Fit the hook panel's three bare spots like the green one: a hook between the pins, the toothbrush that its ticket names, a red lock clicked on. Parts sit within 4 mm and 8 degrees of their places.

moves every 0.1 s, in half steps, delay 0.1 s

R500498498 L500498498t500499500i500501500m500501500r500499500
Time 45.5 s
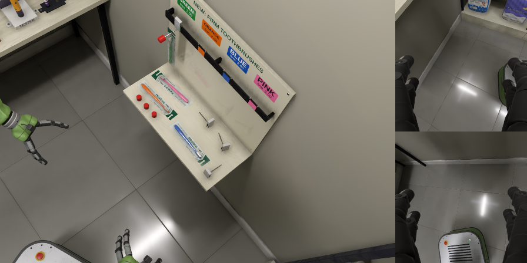C566 R482819276515577562574533441126t518426647i518574647m482574647r482426647e402801231 L399819369567572480459512409126t518574647i518426647m482426647r482574647e334780308

Rt500506500i500494500m500494500r500506500 Lt500494500i500506500m500506500r500494500
R498496498t500512500i500489500m500489500r500511500 L500494498t500488500i500512500m500512500r500488500
R498494498t500511500i500489500m500489500r500511500 L498494498t500489500i500511500m500511500r500489500
Rt500509499i500490499m500490499r500510499 Lt500491500i500511500m500511500r500489500
Rt500506500i500489500m500489500r500511500 Lt500494500i500511500m500511500r500489500
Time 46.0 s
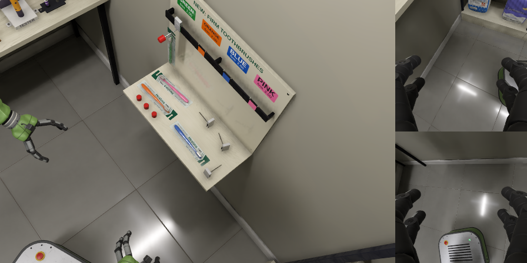C566 R482819276515577562574533441113t518435647i518565647m482565647r482435647e402800231 L399818369567572480460512409113t518564647i518436647m482436647r482564647e334780308

Rt500505500i500489500m500489500r500511500 Lt500495500i500511500m500511500r500489500
R500500498t500505500i500488500m500488500r500512500 Lt500495500i500511500m500511500r500489500
Rt500507500i500489500m500489500r500511500 Lt500493500i500511500m500511500r500489500
Rt500508500i500489500m500489500r500511500 Lt500492500i500511500m500511500r500489500
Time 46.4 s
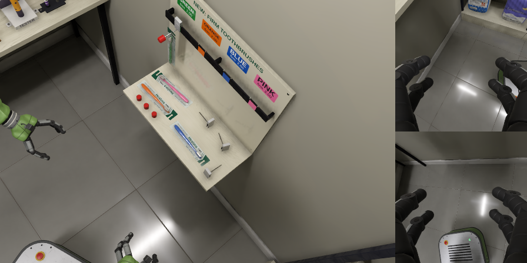C566 R482819276515577562574533441092t518444647i518552647m482552647r482448647e402800231 L399818369567572480460512409091t518556647i518449647m482449647r482551647e334780308

Rt500508500i500488500m500488500r500512500 Lt500492500i500511500m500511500r500489500
R497498496t500509500i500488500m500488500r500512500 L499498496t500491500i500512500m500512500r500488500
Rt500509500i500495500m500495500r500505500 Lt500491500i500512500m500512500r500488500e500506500
Rt500509500i500495500m500495500r500505500 Lt500491500i500506500m500506500r500494500
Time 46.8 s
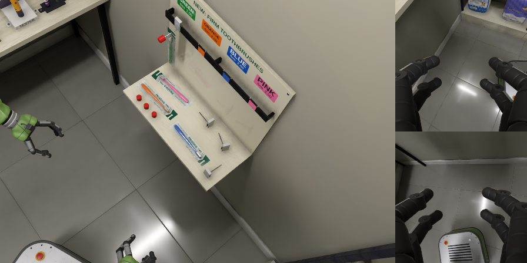C566 R482819276515577562574533441068t518454647i518537647m482537647r482463647e402800231 L399818369567572480459512409068t518546647i518462647m482462647r482538647e334780308

Rt500511500 L498498498t500489500i500506500m500506500r500494500
Rt500510498i500482496m500482496r500518496 Lt500488500
Rt500502500i500499500m500499500r500501500 Lt500492498i500514497m500514497r500486497
Rt500506499i500495499m500495499r500505499 Lt500498500i500501500m500501500r500499500 B505501496
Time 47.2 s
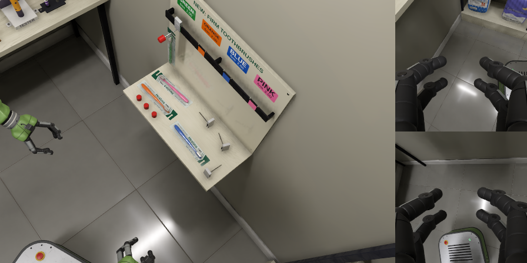C566 R482819275515577562574533441043t518468646i518528646m482528646r482472646e402801231 L398818369567572480459512409043t518531647i518472647m482472647r482528647e334780308

Rt500500501i500508501m500508501r500492501 Lt500494499i500506498m500506498r500494498 B513504490
Lt500498501i500495501m500495501r500505501 B524506483
Ri500505501m500505501r500495501 B533508478
B541510472
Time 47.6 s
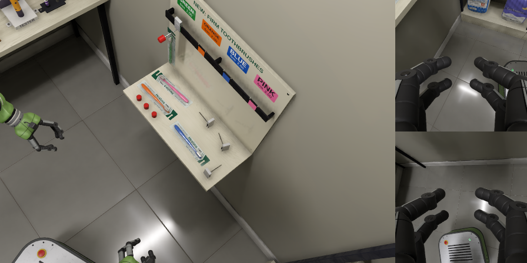C566 R484818276517577562572533439043t518470647i518529646m482529646r482471646e403801235 L402817371566572478457513410031t518525646i518478646m482478646r482522646e337780313

Rt500499500 Lt500501500 B547512467
B553513462
B557513459
B560514457
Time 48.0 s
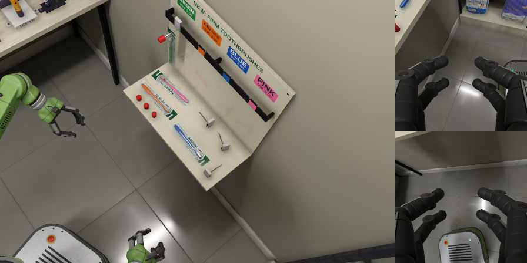C566 R491819283522577560567533434046t518469647i518531647m482531647r482469647e408801249 L417818384564572473451512414036t518526647i518474647m482474647r482526647e349780334

B561514457
B561514457
B559514458
B556514460
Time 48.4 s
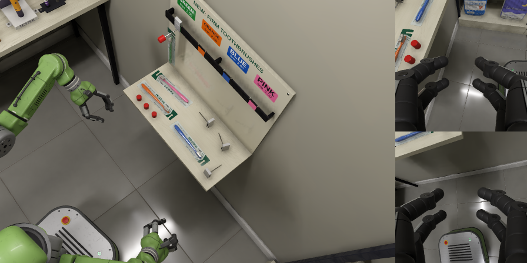C566 R504819292530577556557533425046t518469647i518531647m482531647r482469647e416801268 L445818403560572464439512421036t518526647i518474647m482474647r482526647e368780359

B552512464
B545511468
B538509473
R499500494 B529508478
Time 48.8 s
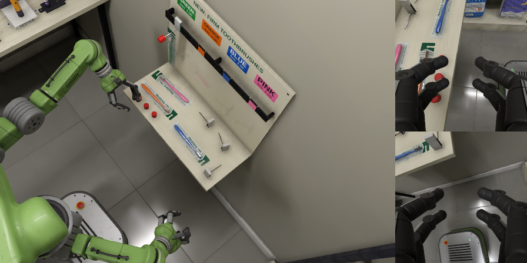C566 R514819298535577553550532420046t518469647i518531647m482531647r482469647e424801283 L465818413556571459432512428036t518526647i518474647m482474647r482526647e386780378

B521505485
B511503492
hold
hold
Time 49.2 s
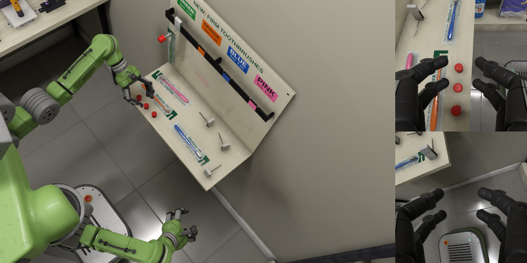C566 R520819300538577551545533417046t518469647i518531647m482531647r482469647e429801289 L479818418554572455428512432036t518526647i518474647m482474647r482526647e395780386

hold
hold
hold
hold
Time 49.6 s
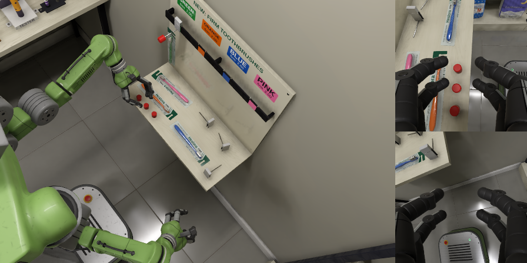C566 R520819299538577551545533417046t518469647i518531647m482531647r482469647e429801289 L478818417554572456428512432036t518526647i518474647m482474647r482526647e395780386

hold
hold
hold
hold
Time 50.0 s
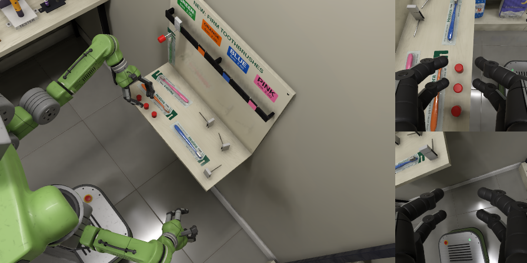C566 R520819300538577551545533417046t518469647i518531647m482531647r482469647e429801289 L478818418554572456428512432036t518526647i518474647m482474647r482526647e395780386

R523500490
R550500484500500502500
R568496482508496513500
R573494491512494524500
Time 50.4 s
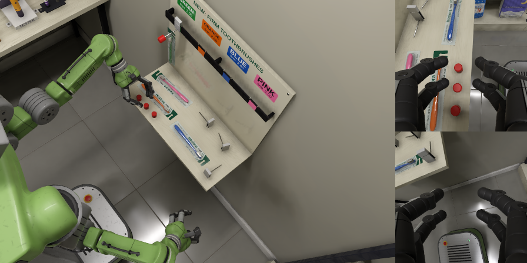C566 R523819298538577551545533417046t518469647i518531647m482531647r482469647e434801287 L478818418554571456428512432036t518526647i518474647m482474647r482526647e395780386

R574506523505490530500
R572524562492488528500
R568536587479488521500
R561536596468490517500e594490530 Le500498500
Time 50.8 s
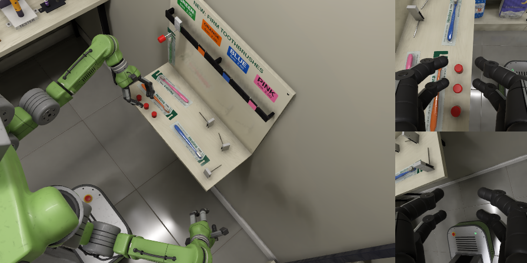C566 R540821302518581555543544421046t518469647i518531647m482531647r482469647e457795282 L478818417554572456428512432036t518526647i518474647m482474647r482526647e395780386

R556530601460488514500
R548522600456488515500
R537512594455488513500
R528506589457488513500
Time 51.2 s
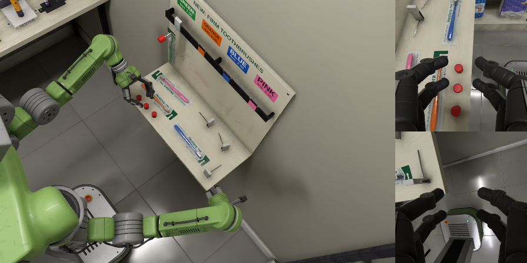C566 R550827319505593537545531417046t518469647i518531647m482531647r482469647e476790291 L478818418554572456428512432036t518526647i518474647m482474647r482526647e395780386

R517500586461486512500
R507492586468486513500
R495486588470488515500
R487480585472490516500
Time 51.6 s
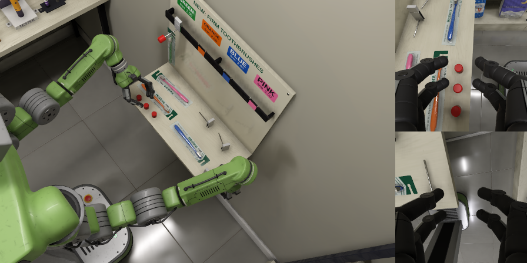C566 R556828339491599507552510415046t518469647i518531647m482531647r482469647e490778307 L478818418554572456428512432036t518526647i518474647m482474647r482526647e395780386

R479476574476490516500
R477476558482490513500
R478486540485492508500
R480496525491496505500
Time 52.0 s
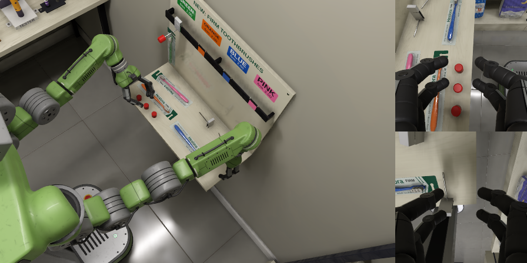C566 R552825354480597488558502418046t518469647i518531647m482531647r482469647e498764322 L478818418554572456428512432036t518526647i518474647m482474647r482526647e395780386

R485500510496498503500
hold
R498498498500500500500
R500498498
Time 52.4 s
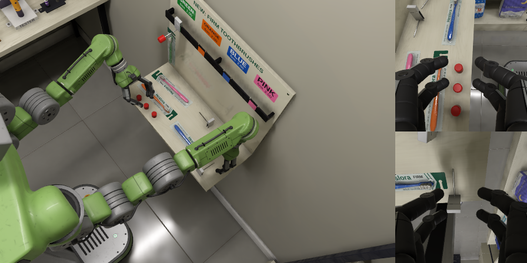C566 R550824357477596483560500420046t518469647i518531647m482531647r482469647e499761326 L478818418554572456428512432036t518526647i518474647m482474647r482526647e395780386

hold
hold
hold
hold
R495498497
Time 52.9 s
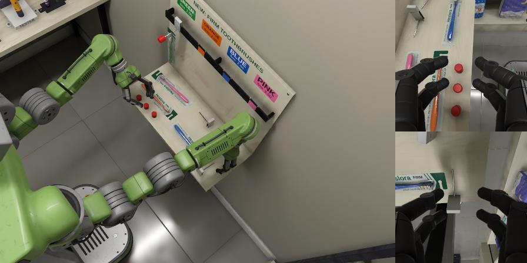C566 R550824357477596483559499420046t518469647i518531647m482531647r482469647e499761326 L478818418554572456428512432036t518526647i518474647m482474647r482526647e395780386

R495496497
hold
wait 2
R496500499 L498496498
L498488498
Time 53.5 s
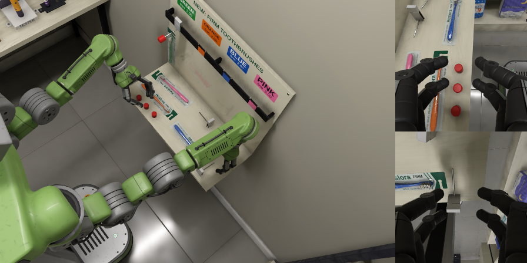C566 R550824357477596483559500420046t518469647i518531647m482531647r482469647e499761326 L478818418554572456428512432036t518526647i518474647m482474647r482526647e395780386

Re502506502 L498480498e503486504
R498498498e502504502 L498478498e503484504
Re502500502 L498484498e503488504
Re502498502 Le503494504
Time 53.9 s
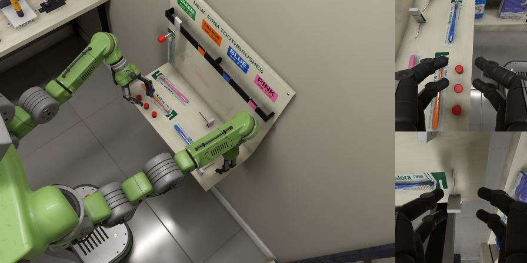C566 R550824357477596483559500419046t518469647i518531647m482531647r482469647e499761326 L478816418554572456428512432036t518526647i518474647m482474647r482526647e395778386

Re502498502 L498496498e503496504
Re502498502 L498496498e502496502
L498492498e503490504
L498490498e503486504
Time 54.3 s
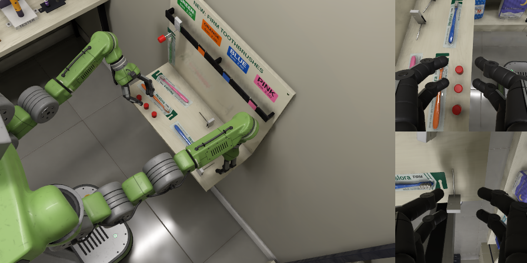C566 R550824357477596483559500420046t518469647i518531647m482531647r482469647e499761326 L478814418554572456428512432036t518526647i518474647m482474647r482526647e395777386

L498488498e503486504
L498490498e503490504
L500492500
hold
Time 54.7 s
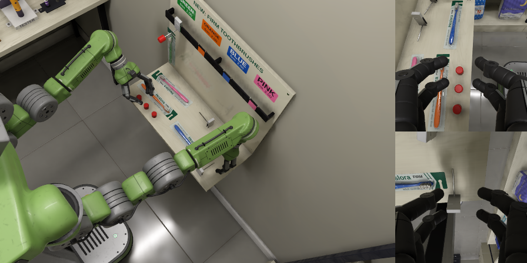C566 R550824357477596483559499420046t518469647i518531647m482531647r482469647e499760326 L478812418554572456428512432036t518526647i518474647m482474647r482526647e395774386

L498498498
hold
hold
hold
